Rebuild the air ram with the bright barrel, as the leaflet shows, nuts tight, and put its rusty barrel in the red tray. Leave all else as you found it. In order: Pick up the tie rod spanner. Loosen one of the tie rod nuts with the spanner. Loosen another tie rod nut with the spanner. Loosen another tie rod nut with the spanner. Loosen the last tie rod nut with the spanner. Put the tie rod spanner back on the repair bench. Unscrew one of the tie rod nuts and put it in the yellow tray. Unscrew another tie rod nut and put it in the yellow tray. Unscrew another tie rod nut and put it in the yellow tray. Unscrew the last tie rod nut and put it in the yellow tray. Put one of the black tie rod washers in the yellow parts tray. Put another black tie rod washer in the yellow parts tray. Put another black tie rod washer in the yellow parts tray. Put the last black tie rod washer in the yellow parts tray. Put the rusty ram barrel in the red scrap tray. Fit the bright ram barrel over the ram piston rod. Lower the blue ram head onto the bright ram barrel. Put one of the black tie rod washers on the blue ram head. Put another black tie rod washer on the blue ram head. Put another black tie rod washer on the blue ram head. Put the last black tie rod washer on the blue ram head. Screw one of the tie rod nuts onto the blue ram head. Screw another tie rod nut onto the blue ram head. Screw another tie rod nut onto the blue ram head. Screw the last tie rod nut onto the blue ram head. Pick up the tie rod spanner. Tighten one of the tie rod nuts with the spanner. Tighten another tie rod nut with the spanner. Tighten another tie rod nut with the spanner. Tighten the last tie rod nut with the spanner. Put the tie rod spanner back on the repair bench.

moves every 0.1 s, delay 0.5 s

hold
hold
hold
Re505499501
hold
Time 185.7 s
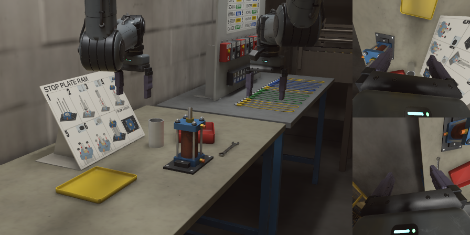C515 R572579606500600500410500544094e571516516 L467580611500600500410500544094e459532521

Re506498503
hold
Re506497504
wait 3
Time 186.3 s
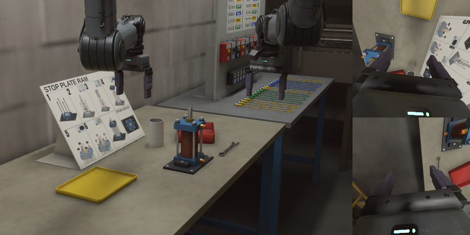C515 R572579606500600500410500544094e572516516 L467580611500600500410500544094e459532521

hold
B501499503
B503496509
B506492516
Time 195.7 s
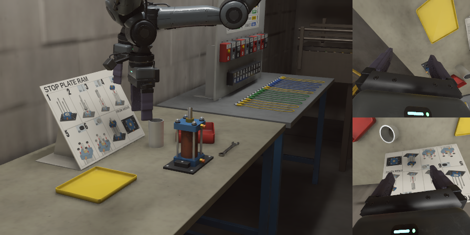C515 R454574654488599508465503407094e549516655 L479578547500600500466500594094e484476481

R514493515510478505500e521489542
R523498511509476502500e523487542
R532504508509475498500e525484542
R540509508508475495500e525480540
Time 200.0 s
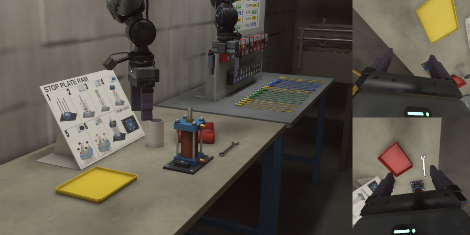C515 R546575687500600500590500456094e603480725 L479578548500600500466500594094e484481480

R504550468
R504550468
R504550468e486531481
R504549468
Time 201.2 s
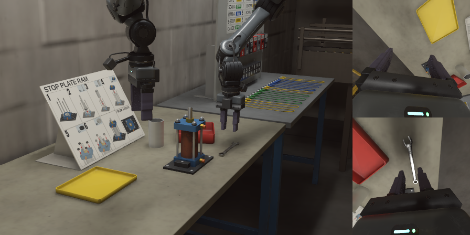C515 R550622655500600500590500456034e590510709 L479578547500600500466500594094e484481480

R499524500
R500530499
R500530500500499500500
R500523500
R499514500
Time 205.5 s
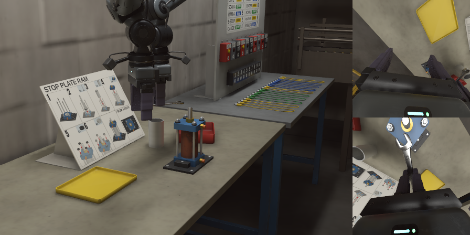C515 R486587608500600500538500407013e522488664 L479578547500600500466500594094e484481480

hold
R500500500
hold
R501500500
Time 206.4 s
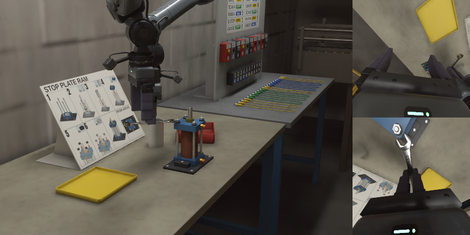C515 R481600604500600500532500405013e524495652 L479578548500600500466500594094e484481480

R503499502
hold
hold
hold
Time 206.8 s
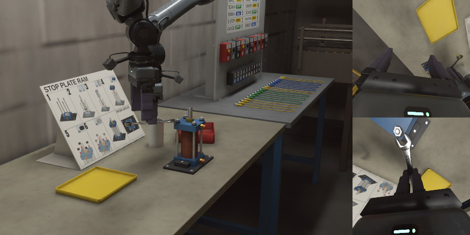C515 R482601605500600500532500405013e524495653 L479578548500600500466500594094e484481480

R502500500499498500500
R505500501
R504500504500501500500
R502500505500505500500
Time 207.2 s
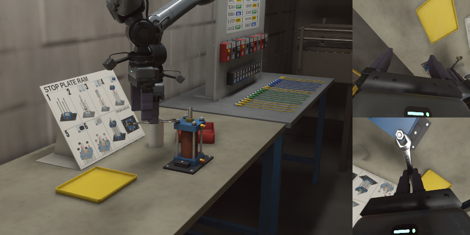C515 R483600606500600500532500405013e524495655 L479578548500600500466500594094e484481480

R502500503500503500500
R503500500500497500500
R504500495500491500500
R504500492500487500500
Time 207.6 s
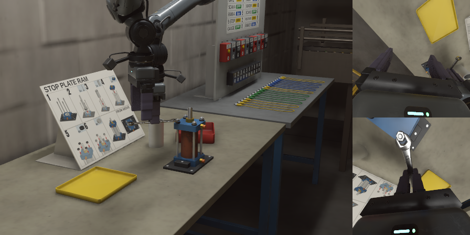C515 R484600606500600500534500406013e524495657 L479578548500600500466500594094e484481480

R505500491500485500500
R507500489500482500500
R510500486500477500500
R512500485499473499500
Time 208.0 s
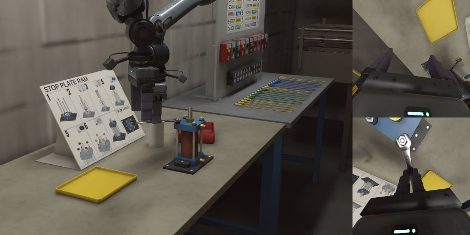C515 R485600607500600500532500405013e525496658 L479578548500600500466500594094e484481480

R514500486499472499500
R515500488500472499500
R516500490500473499500
R516500492500474500500e497493498
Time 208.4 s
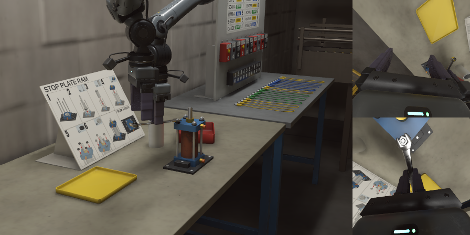C515 R487600604499600500551501414013e524495656 L479578548500600500466500594094e484481480

R517499494500474500500e498495500
R517500496500474499500e500499502
R517500498500474499500e500500503
R516500499500477499500e501501505
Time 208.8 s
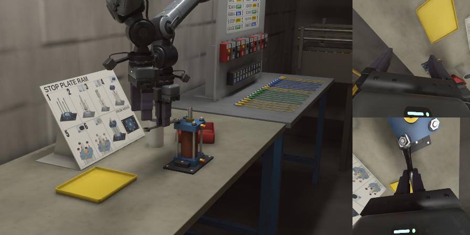C515 R492601598500600500582500442013e523493654 L479578548500600500466500594094e484481480

Re503505505
R501500499500501500500
R500500493500504500500
R503499487
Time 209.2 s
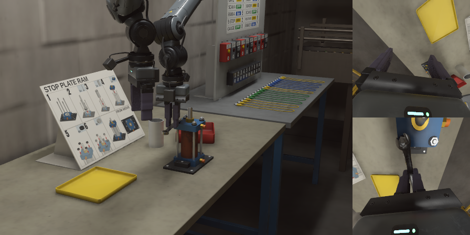C515 R500600595500600500598500480013e522491654 L479578548500600500466500594094e484481480

R504494486
R505490489500502500500
R509492489500505500500
R514496488500508500500
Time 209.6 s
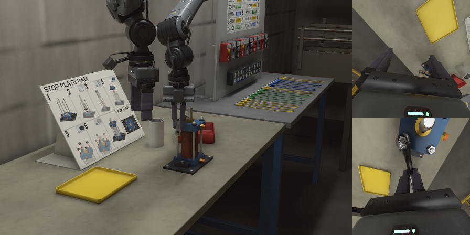C515 R503600595500600500600500499013e523492655 L479578548500600500466500594094e484481480

R518499487500510500500
R518501488500510500500
R512506493500507500500
R505510499500503500500
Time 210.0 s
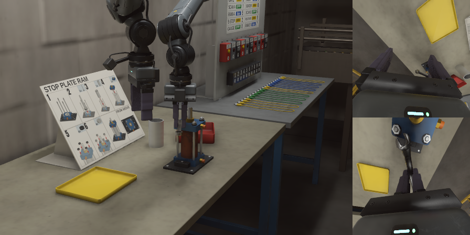C515 R505598590500600500600500497013e522493652 L479578548500600500466500594094e484481480

R501507501
hold
R500500500
hold
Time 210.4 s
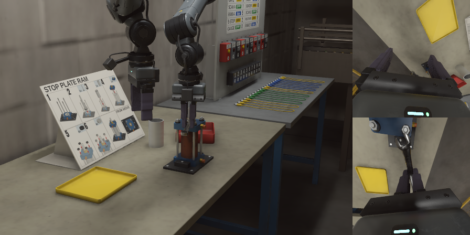C515 R512597584500600500599500483013e524496650 L479578548500600500466500594094e484481480

R500500501
R500501502
R500501503
R500500503
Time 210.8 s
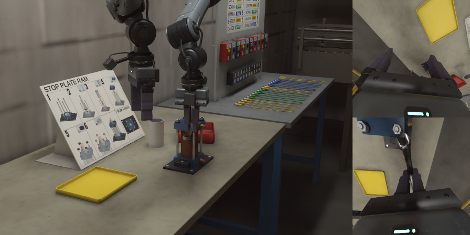C515 R514600584500600500598500480013e525498649 L479578548500600500466500594094e484481480

R500500503
R500500503
R500500503
hold
hold
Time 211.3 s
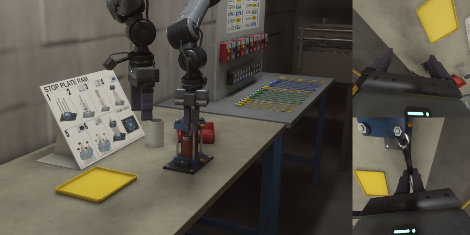C515 R514601585500600500598500480013e525498650 L479578548500600500466500594094e484481480

R500500501
R500500498
hold
hold
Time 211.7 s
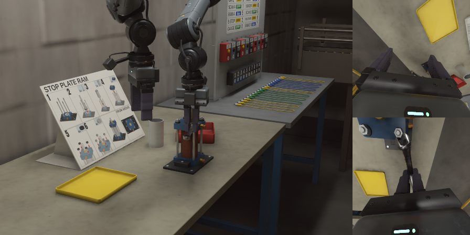C515 R514601585500600499598500480013e525498651 L479578547500600500466500594094e484481480

R500500501
R500500502
R500500503
R500500504
hold
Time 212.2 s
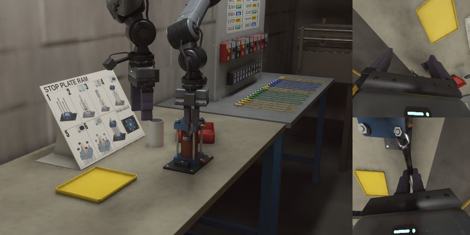C515 R514601585500600500598500480013e525498650 L479578547500600500466500594094e484481480

hold
R500500501
R500500498
hold
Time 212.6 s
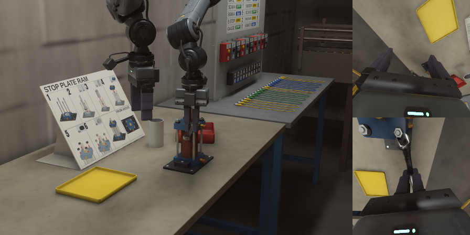C515 R514601585500600499598500480013e525498651 L479578547500600500466500594094e484481480

hold
R499500501
R499500502
R500500503
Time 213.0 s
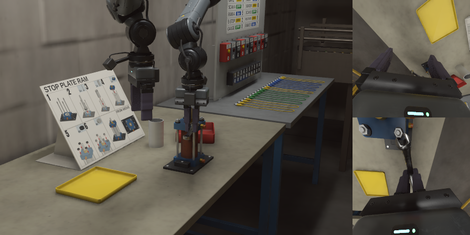C515 R514601585500600500598500480013e525498651 L479578547500600500466500594094e484481480

R500500503
R500500502
R500499501
hold
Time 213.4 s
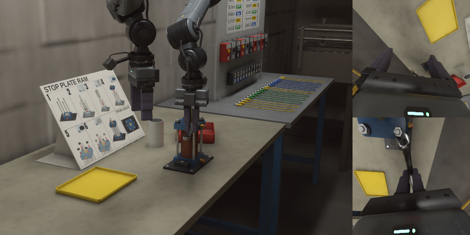C515 R513601585500600500598500480013e525498650 L479578548500600500466500594094e484481480

R500500500
hold
R501500502500499500500
R502500504500498500500
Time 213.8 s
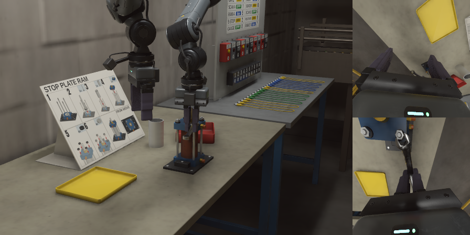C515 R513601586500600500598500480013e525498651 L479578548500600500466500594094e484481480

R500500505500501500500
R497500505500505500500
R499500504500503499500
R502500502500498500500
R506500501500492500500
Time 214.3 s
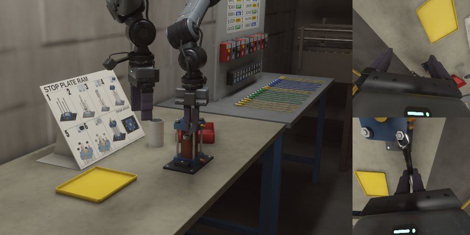C515 R514601587500600500598500482013e525498652 L479578547500600500466500594094e484481480

R510500500500487500500
R511500500500485499500
R514500500501482499500
R517500502501477499500e500499501
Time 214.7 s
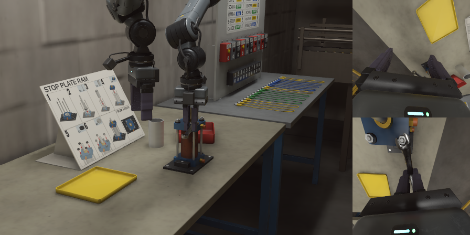C515 R513601589500600500598500479013e525498653 L479578548500600500466500594094e484481480

R520500503501473499500e502502505
R520500506501471499500
R519500508501471499500e501500507
R517500509500472499500e504503510
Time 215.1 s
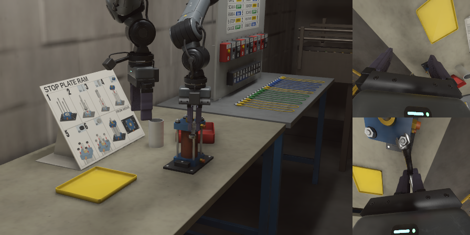C515 R516601589499600499600501498013e525497654 L479578547500600500466500594094e484481480

R516500511500473499500
R514500512500473499500
R512500512501476499500
hold
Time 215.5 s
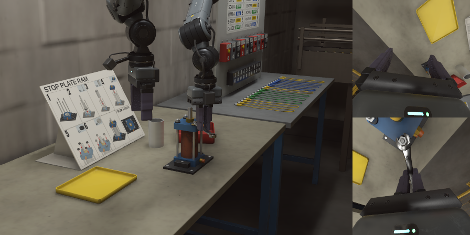C515 R524601590499600500593501538013e525497655 L479578547500600500466500594094e484481480

R502500500501501500500
R506500495
R512499494500502500500
R512494495
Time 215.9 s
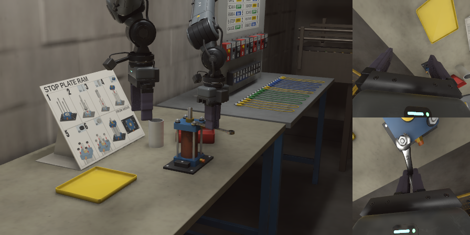C515 R530601595500600499568501573013e525496660 L479578548500600500466500594094e484481480

R510490499
R510492509
R511496521
R513499528
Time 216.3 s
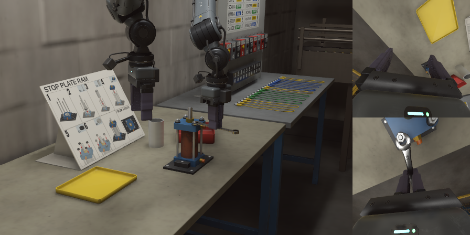C515 R533601595500600500566500575013e525495659 L479578548500600500466500594094e484481480

R512501528
R507506519
R501511510e503501506
R499508502
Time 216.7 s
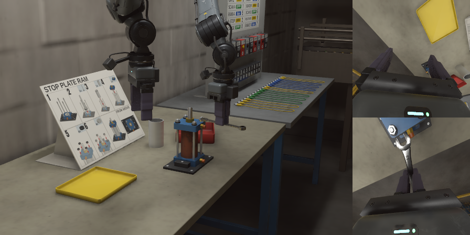C515 R538598597500600500566500575013e525495661 L479578547500600500466500594094e484481480

hold
hold
R499499501
R498499501
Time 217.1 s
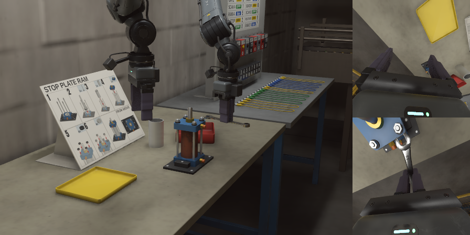C515 R542599607500600500566500575013e528495671 L479578548500600500466500594094e484481480

R497499501
R497499501
R497500502
R498500502
R498500502
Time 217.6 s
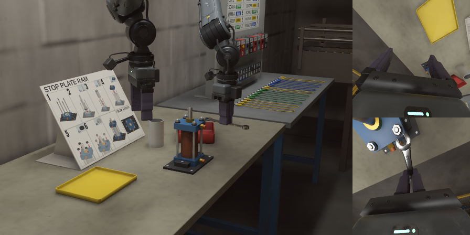C515 R541601607500600500566500575013e528495671 L479578548500600500466500594094e484481480

hold
hold
R502500499
R505500497500501500500
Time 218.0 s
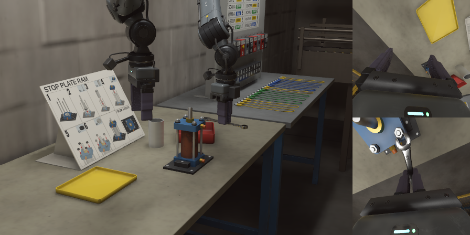C515 R540601608500600500566500575013e528494672 L479578548500600500466500594094e484481480

hold
hold
hold
R498500501
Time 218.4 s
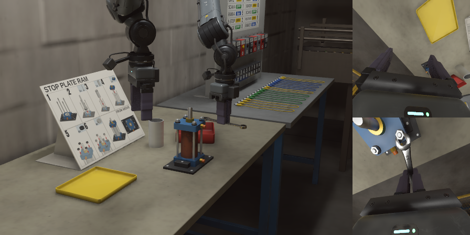C515 R540600608500600500566500575013e528494672 L479578548500600500466500594094e484481480

R497500502
R497499502
R497499501
R498500501
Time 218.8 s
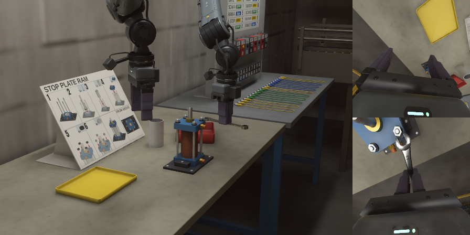C515 R541601607500600500567500575013e528495671 L479578548500600500466500594094e484481480

hold
R501500500
hold
R499500502500498500500
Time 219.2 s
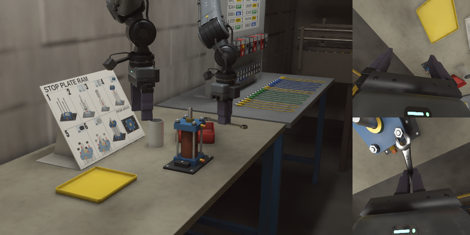C515 R540600608500600500566500575013e528494672 L479578547500600500466500594094e484481480

R497500504
R495500502500502500500
R494500500500505500500
R497500501
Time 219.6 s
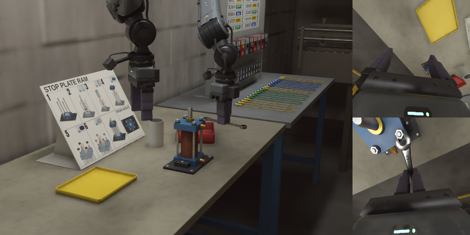C515 R540601608500600500566500575013e528494672 L479578548500600500466500594094e484481480

R499499503500498500500
R502499506500491500500
R505500508501487500500e502499506
R506500509501485500500e505503509
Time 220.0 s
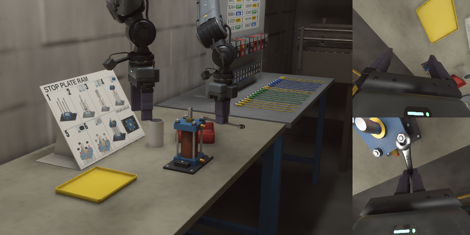C515 R538601608500600500567500574013e528494673 L479578548500600500466500594094e484481480

R507500512501482500500e505501510
R507500515501478500500e507501513
R507500517501475500500e508500515
R505500518501474500500e510501516
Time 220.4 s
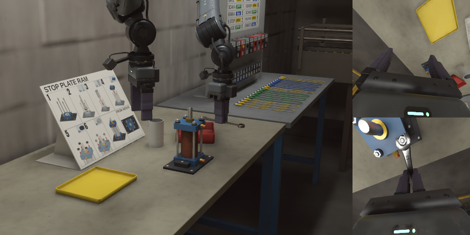C515 R538600610500600499561501579013e528493674 L479578548500600500466500594094e484481480

R504500519501473500500e509499516
R502500518501474500500e511500517
R500500517501475500500e510499515
R498500517501475500500e510498515
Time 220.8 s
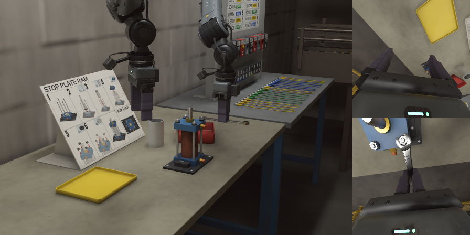C515 R541600614499600499537501593013e531494679 L479578547500600500466500594094e484481480

R497500515501477500500e508498513
hold
R501500501501501500500
R507500502
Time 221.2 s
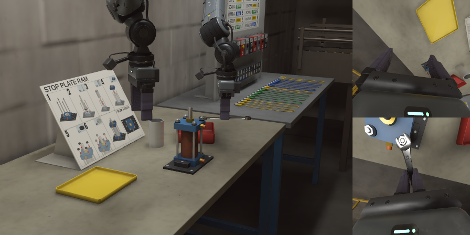C515 R542600622500600499496501600013e535493687 L479578548500600500466500594094e484481480

R512499506
R511494507
R505490507
R492492510500499500500
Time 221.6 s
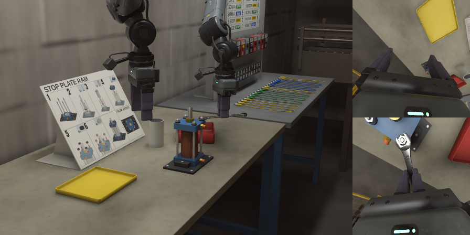C515 R541601627500600500472500596013e539492692 L479578548500600500466500594094e484481480

R480496513500497500500
R471499516500496500500
R470501516500496500500
R479506510
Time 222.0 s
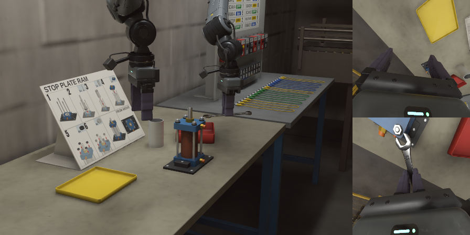C515 R545599629500600500474500597013e540492694 L479578548500600500466500594094e484481480

R488510503
R496508500
hold
R500500500
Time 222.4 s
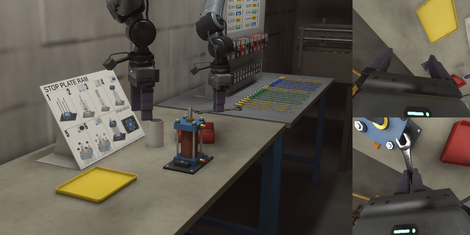C515 R536597635500600500470500595013e540487698 L479578548500600500466500594094e484481480

hold
hold
hold
R499500500500499500500
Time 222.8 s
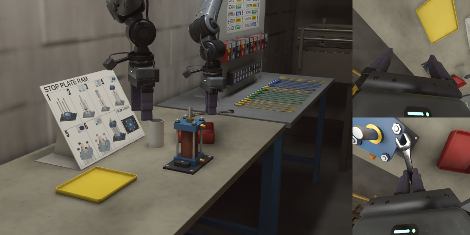C515 R531601637500600500469500595013e540487697 L479578547500600500466500594094e484481480

R497499499
R496499498
R497500498
R498500499
R498500499
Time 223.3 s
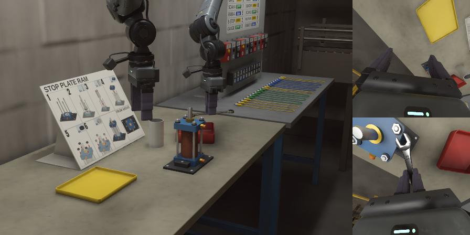C515 R531601637500600500469500595013e540487697 L479578548500600500466500594094e484481480

R498500499
R498500499499500500500
hold
hold
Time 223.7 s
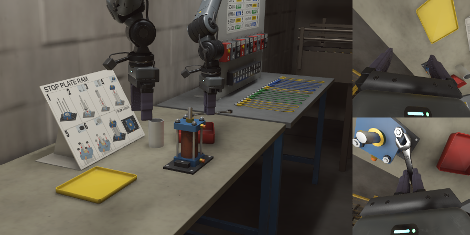C515 R530601636500600500468500595013e539487696 L479578548500600500466500594094e484481480

hold
hold
R498499500500498500500
R496499499500497500500
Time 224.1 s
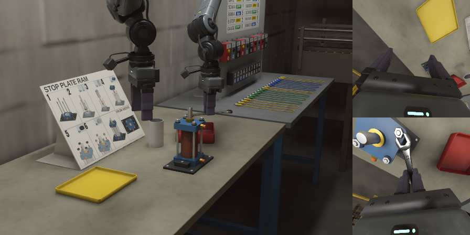C515 R530601636500600500468500595013e539487696 L479579548500600500466500594094e484481480

R496500497500501500500
R497500494500505500500
R498500496501503500500
R497500500500497500500
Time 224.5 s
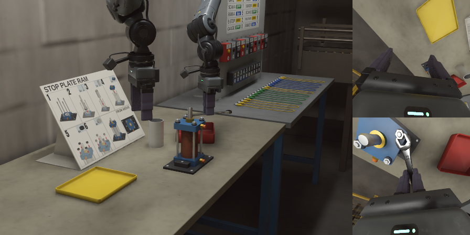C515 R529601636500600499468501595013e539487696 L479578548500600500466500594094e484481480

R496500505500491500500
R496499508500487500500
R495499509500485500500
R493499512501481501500e504497506
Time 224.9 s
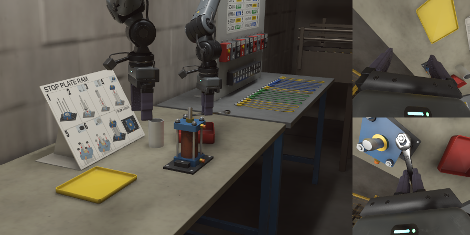C515 R528601634500600499469501595013e538488695 L479578548500600500466500594094e484481480

R490499514501476501500e503496505
R487499516501470501500e502494505
R484499515500468501500e501494504
R483499513500468501500e499494502
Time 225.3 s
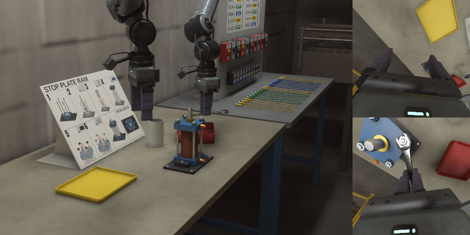C515 R526601635500600499459501591013e538486695 L479578547500600500466500594094e484481480

R482499510501469501500e499498500
R481500507500469500500e496497497
R480500505500469501500
R482500503500472501500e492495493
